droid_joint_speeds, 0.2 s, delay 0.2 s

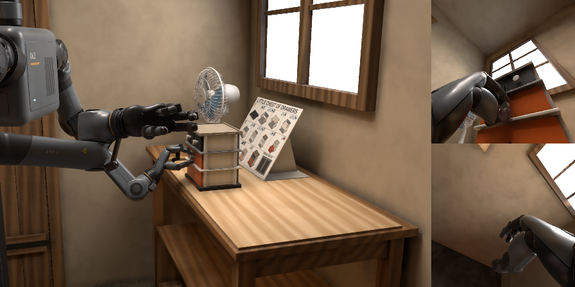R joints -1 73 -33 128 -52 -72 21, 517 -357 1098, 52 -84 12, 83 53 15, 50, tips 17 14 124, 27 80 125, 6 80 125, -13 40 67. L joints 0 39 -42 68 -101 -91 168, 504 354 862, 95 31 0, 9 -29 -95, 13, tips 17 -28 124, 24 -58 125, 6 -58 125, -13 -40 66. Torso joints 676. Base. Camera 590 -1274 1262, 1 98 -21, 100 0 1

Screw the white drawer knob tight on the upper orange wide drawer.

[0.00, 0.00, 0.00, 0.01, 0.00, 0.00, 0.00, 0.48, 0.000, 0.000, 0.000, 0.000, 0.000, 0.000, 0.000, 0.000, 0.000, 0.000, 0.000, 0.000, 0.01, 0.14, -0.07, 0.00, -0.15, 0.05, -0.31, 1.00, -0.002, -0.005, -0.001, 0.000, 0.005, 0.000, 0.000, 0.007, -0.003, 0.000, 0.000, -0.005, 0.000, 0.000, 0.000, 0.00]
